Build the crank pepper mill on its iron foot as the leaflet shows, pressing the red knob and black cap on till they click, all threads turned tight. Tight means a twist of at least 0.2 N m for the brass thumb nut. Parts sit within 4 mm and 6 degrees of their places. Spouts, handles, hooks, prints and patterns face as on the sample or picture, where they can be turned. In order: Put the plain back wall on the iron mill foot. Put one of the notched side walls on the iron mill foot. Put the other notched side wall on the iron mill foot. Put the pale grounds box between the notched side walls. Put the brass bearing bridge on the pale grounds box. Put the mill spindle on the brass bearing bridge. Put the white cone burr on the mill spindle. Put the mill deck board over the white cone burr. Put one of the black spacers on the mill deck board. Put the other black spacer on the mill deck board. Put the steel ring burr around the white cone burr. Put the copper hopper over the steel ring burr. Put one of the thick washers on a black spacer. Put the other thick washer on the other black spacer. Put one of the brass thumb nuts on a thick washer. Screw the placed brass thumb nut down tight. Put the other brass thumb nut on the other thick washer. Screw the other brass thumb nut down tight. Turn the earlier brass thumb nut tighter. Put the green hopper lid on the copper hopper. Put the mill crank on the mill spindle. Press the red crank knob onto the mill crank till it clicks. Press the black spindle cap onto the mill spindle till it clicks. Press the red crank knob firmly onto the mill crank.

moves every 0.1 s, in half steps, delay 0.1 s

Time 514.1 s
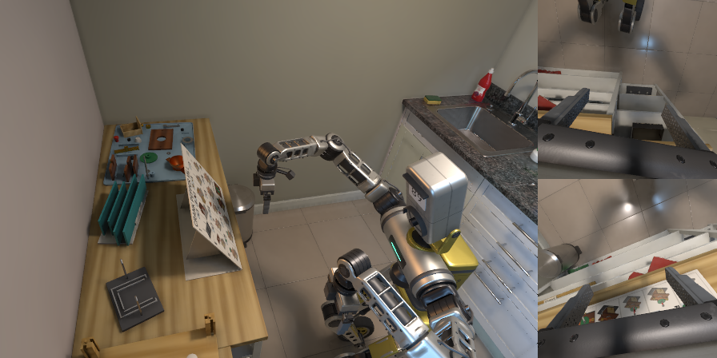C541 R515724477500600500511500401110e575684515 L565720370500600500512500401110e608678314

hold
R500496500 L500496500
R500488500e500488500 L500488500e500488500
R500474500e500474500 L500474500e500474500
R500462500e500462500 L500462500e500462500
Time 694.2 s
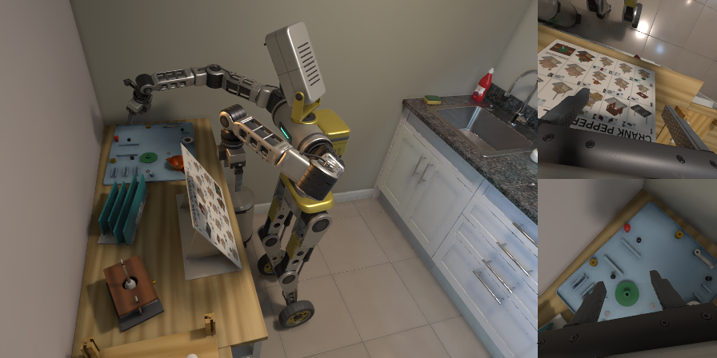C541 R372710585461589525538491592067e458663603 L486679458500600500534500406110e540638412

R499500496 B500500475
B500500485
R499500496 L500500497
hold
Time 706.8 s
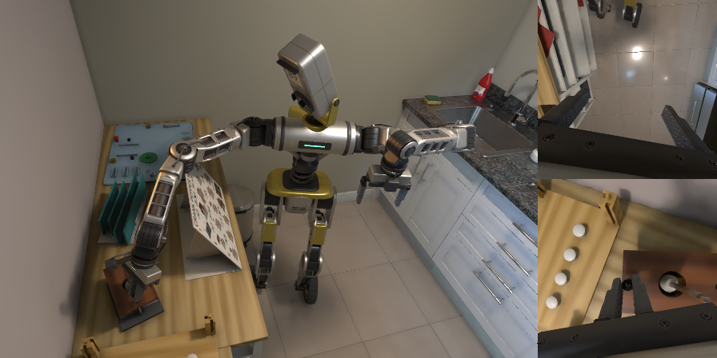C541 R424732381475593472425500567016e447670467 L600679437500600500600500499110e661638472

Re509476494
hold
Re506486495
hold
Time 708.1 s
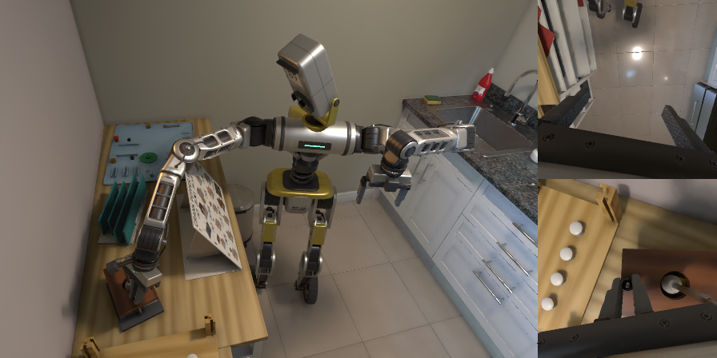C541 R424736381475593472425500567016e448668465 L600679437500600500600500499110e661638473

R500512500
R500510500
hold
hold
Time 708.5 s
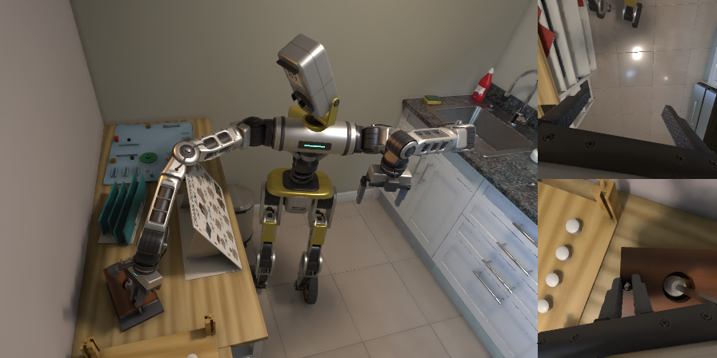C541 R424739381475593472425500567016e449669465 L600679437500600500600500499110e661638473

hold
R500502500500500500511
hold
hold
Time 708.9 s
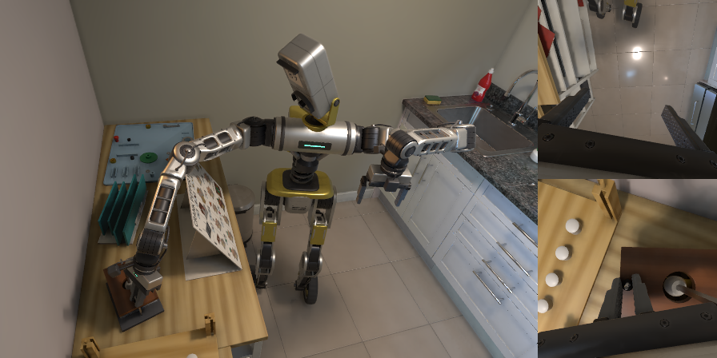C541 R424739381475593472425500567027e449669465 L600679437500600500600500499110e661638473

hold
R500488500
R500470500
R499446502
R495422507
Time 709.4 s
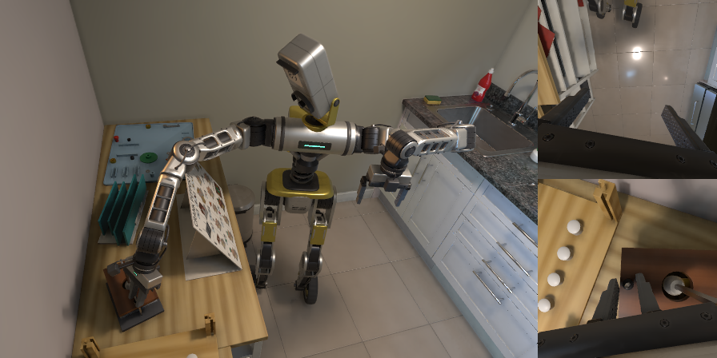C541 R424736381475593472425500567027e448668465 L600679437500600500600500499110e661638472

R486412520
R474418538
R462432554e460482557
R454448565e455494564
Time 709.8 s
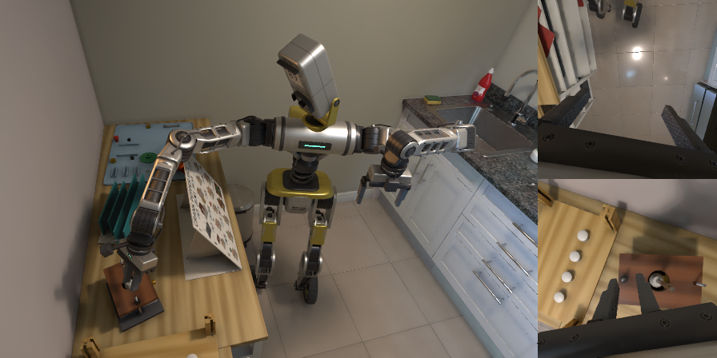C541 R421719385475592472425500566027e444661472 L600679437500600500600500499110e661638472

R449470572
R447494575
R446518577
R446538574
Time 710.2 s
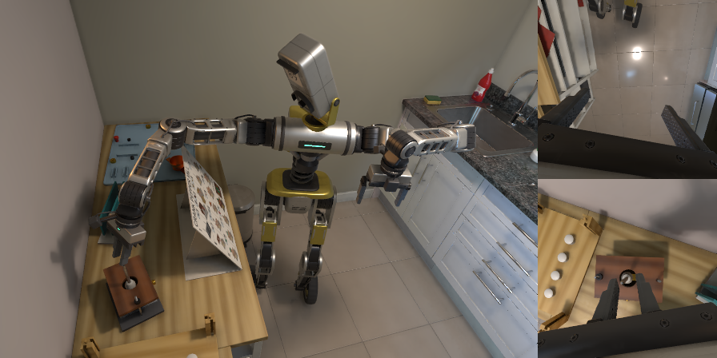C541 R411712400475592472425500567027e435661487 L600679437500600500600500499110e661638472

R449550569
R454556565
R461550556
R472536539
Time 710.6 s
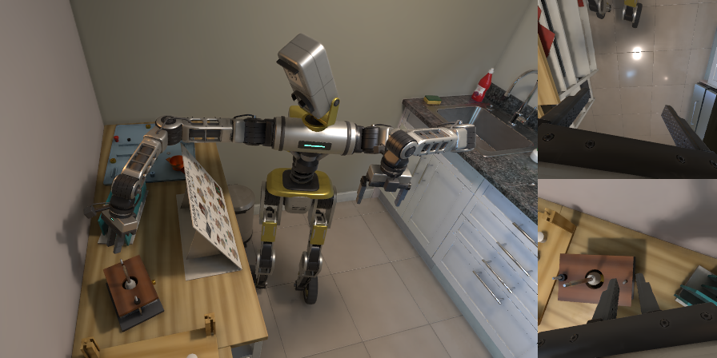C541 R400722415475593472425500566027e429668501 L600679437500600500600500499110e661638473

R485520521
R494508508
hold
hold
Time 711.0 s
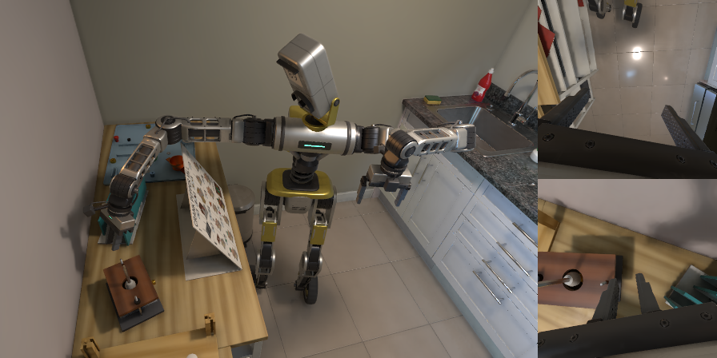C541 R396727420475593472425500566027e428671506 L600679437500600500600500499110e661638473

B500500499
B500500494
B500500484
B500500472
R498500503 L497500501 B500500460
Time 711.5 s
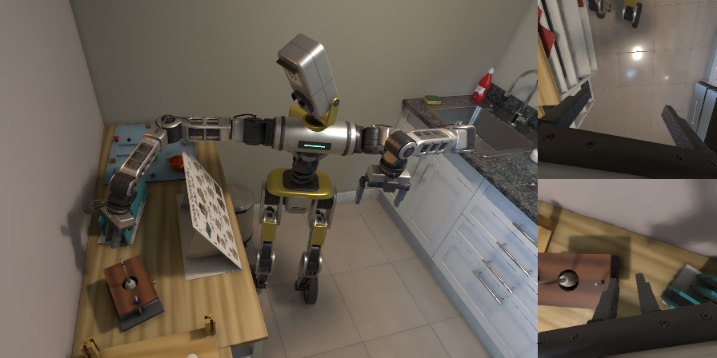C541 R394727424474593472427500568027e428671508 L598679436500600500600500497110e660638470

R498500503 B500500450
B500500441
R499500502 L498500499 B500500433
R499500502500502500500 B500500427
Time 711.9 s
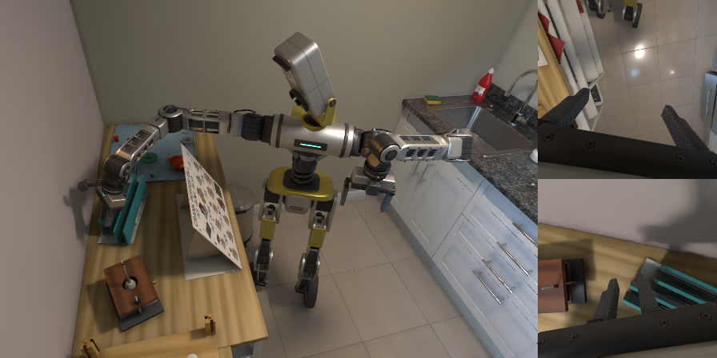C541 R380727448471593476437500578027e426671527 L584679432500600500599500483110e651638456

B500500423
R500500500 B500500421
B500500421
B500500422
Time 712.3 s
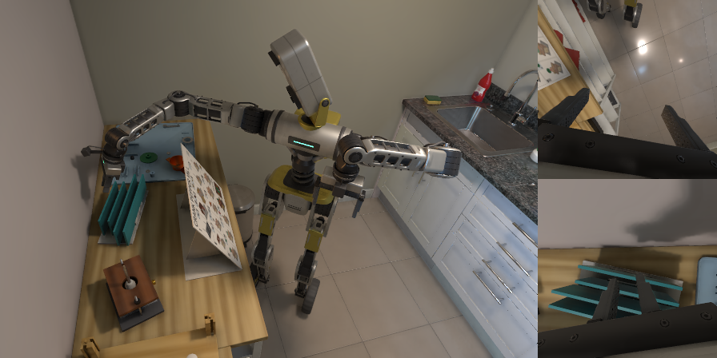C541 R367727490466593484457500590027e429671557 L561679428500600500592500461110e632638437

B500500425
B500500430
B500500437
B500500445
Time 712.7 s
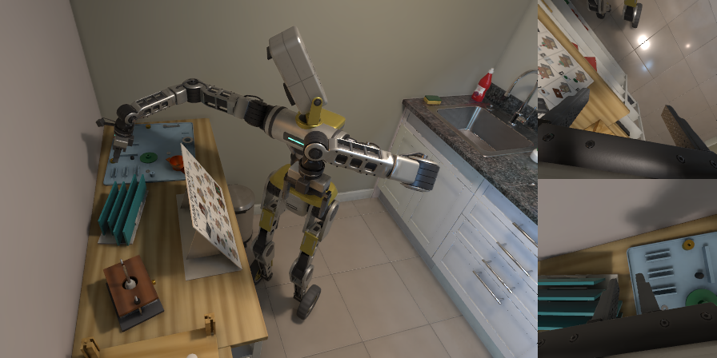C541 R363727534463593492478500598027e438671585 L539679430500600500581500442110e610638423

R500500498 B500500455
B500500465
R500500498 L502500500 B500500477
R500500498 B500500489
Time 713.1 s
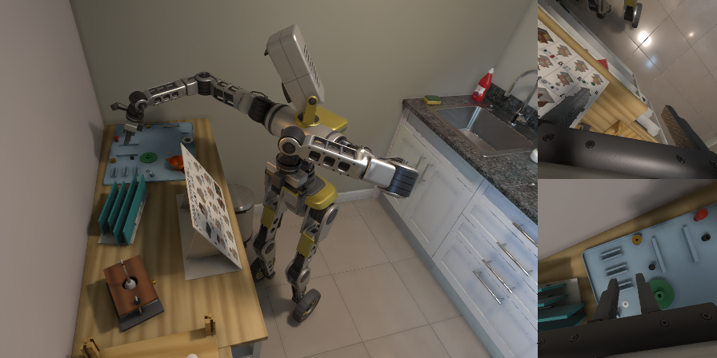C541 R366727561462593497492500600027e447671601 L525679433500600500572500431110e594638417

R499500496500498500500 L502500498
L502500498
hold
hold
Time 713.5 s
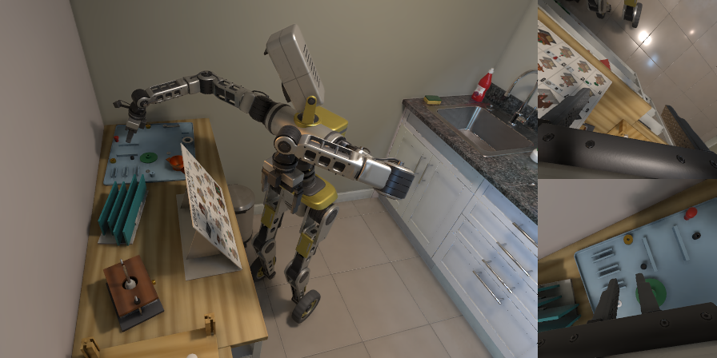C541 R366727564462593497493500600027e449671602 L524679434500600500571500430110e593638416

R494506513500504502500
R485516531499508506500
R475528557500514510500
R467536574500518512505
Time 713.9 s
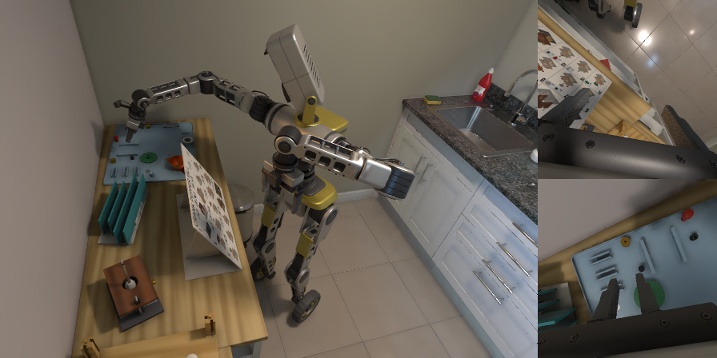C541 R365729567460592498496500600027e449672603 L524679434500600500571500430110e593638416

R463540583500520514500
R461542585500520514505
R461540585503520516500
R461540585503522516500
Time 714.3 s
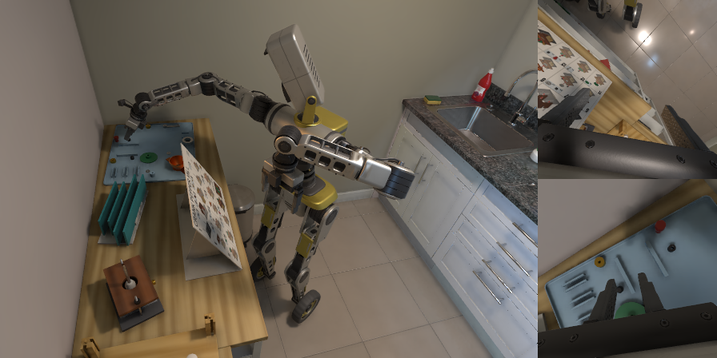C541 R357737584452588504510500600033e450674605 L524679434500600500571500430110e593638416

R461540585503522516500
R463542583504520514500
R467544572504518512500
R473544559504516512500
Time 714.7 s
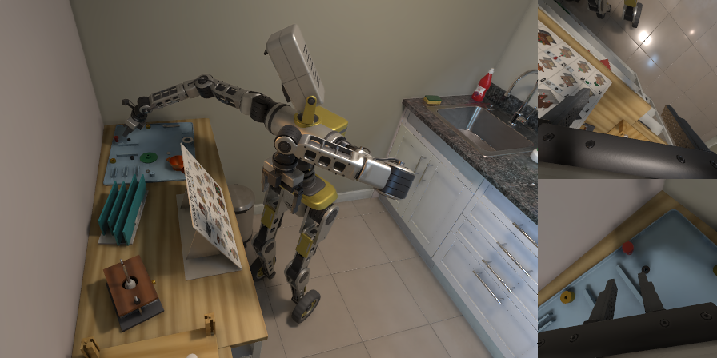C541 R349746602444582514525500597033e447675600 L524679434500600500571500430110e593638416

R483534535
R494520511
R498508500
hold
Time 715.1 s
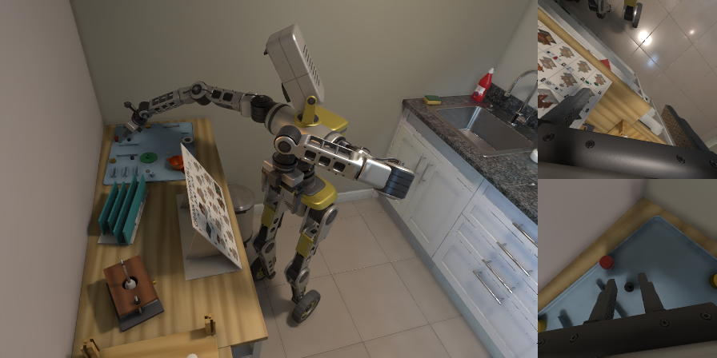C541 R345753610441579520532500595033e443680593 L524679434500600500571500430110e593638416

hold
R502510500
R502520500
R502526500
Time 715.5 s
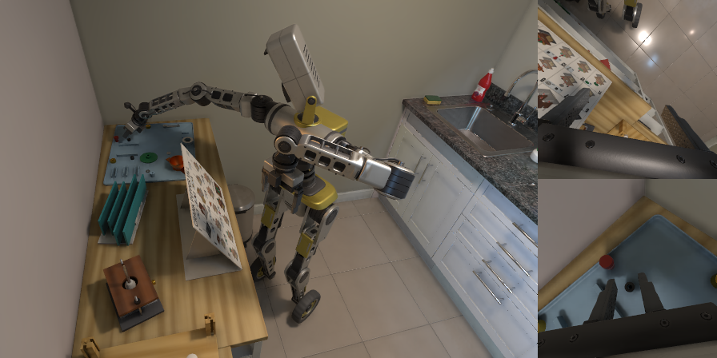C541 R345754610442579520532500595033e443681593 L524679434500600500571500430110e593638416

R500524498
R500518498
R500512500
R500506500
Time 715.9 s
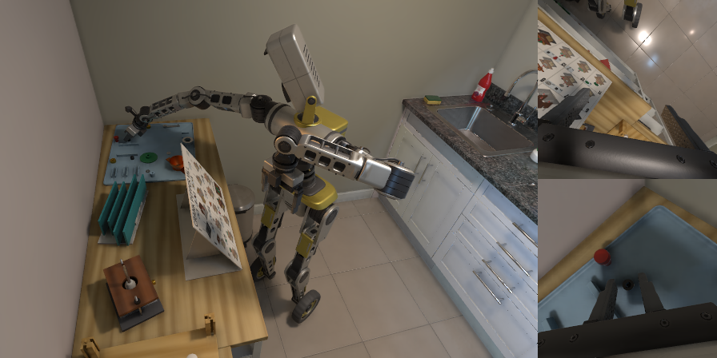C541 R345759610442579520532500595033e442684590 L524679434500600500571500430110e593638416

hold
hold
R500500500500500500467
hold
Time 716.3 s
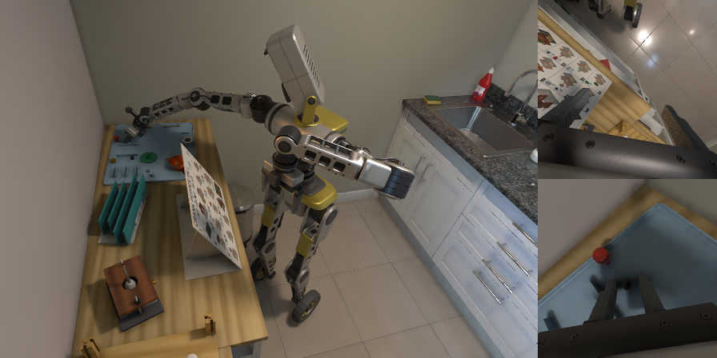C541 R345759610442579520532500595033e442685590 L524679434500600500571500430110e593638416

hold
hold
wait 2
R500478500
R501458494
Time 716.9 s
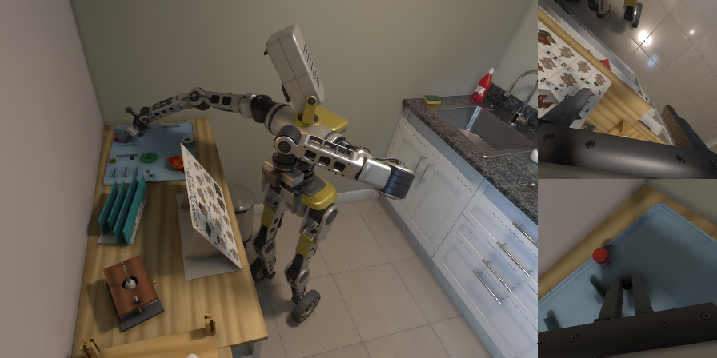C541 R345759610442579520532500595016e442685590 L524679434500600500571500430110e593638416

R509454466e516460538
R517462432e519468540
R520468410
R523472401
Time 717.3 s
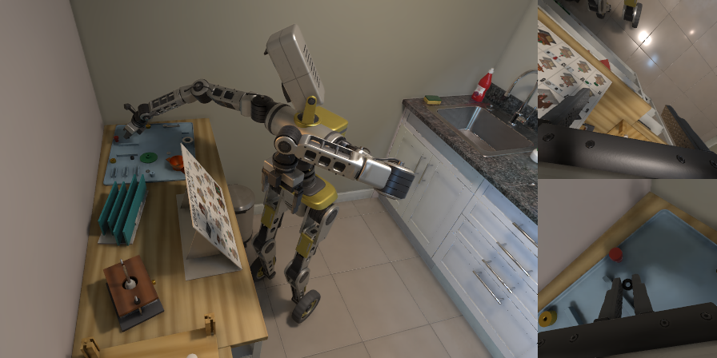C541 R347751603442579519532500595016e445678597 L524679434500600500571500430110e593638416

R524476397
R524476397
R524478395
R524478395
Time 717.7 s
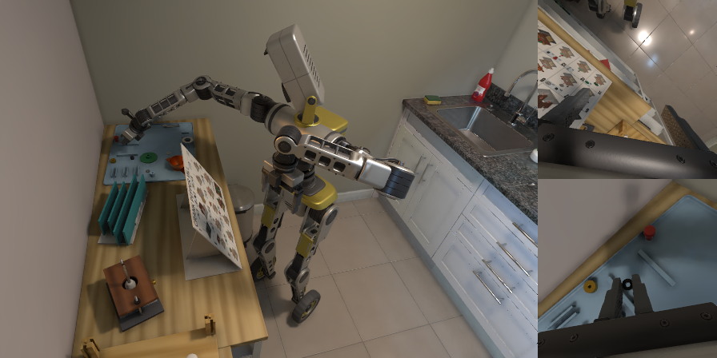C541 R352745581441579520532500595016e445675598 L524679434500600500571500430110e593638416

R526478395
R526478397e481484458
R524478397
R524478397
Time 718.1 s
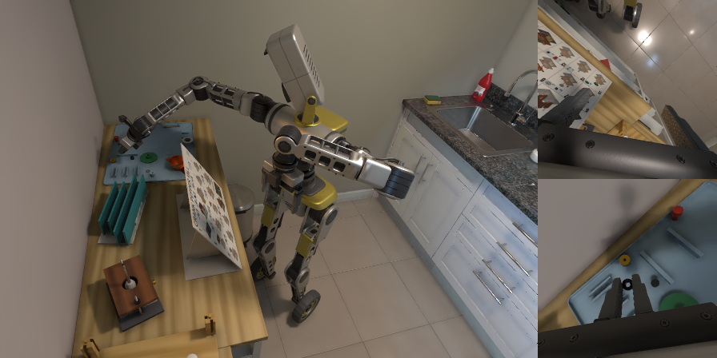C541 R358740559441579520532500595016e442673591 L524679434500600500571500430110e593638416

R526478397
R524478397
R524478395
R524478395e486482427
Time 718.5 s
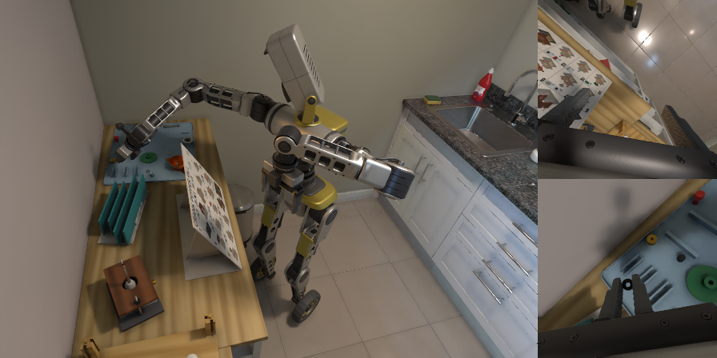C541 R363735537441579520532500595016e438670580 L524679434500600500571500430110e593638416

R526478395
R526476397
R526478397
R524478397
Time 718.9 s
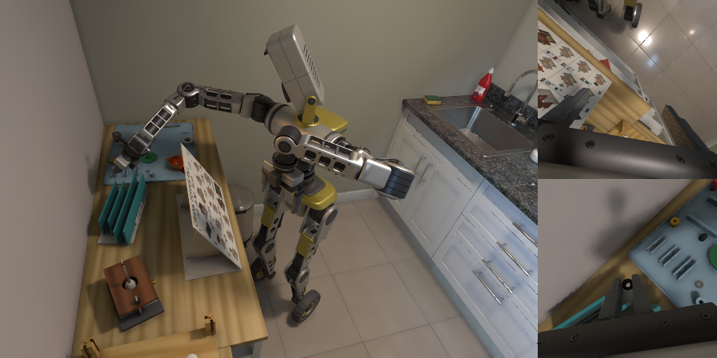C541 R368731514442579520532500595016e435668563 L524679434500600500571500430110e593638416

R523480403
R520480412
R516486435
R509490458
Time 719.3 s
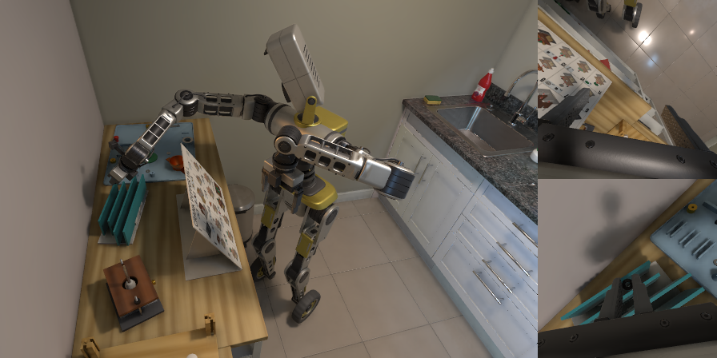C541 R373726494442579520532500595016e436667546 L524679434500600500571500430110e593638416

R503496481498500500500
hold
hold
R500500500 B500500501
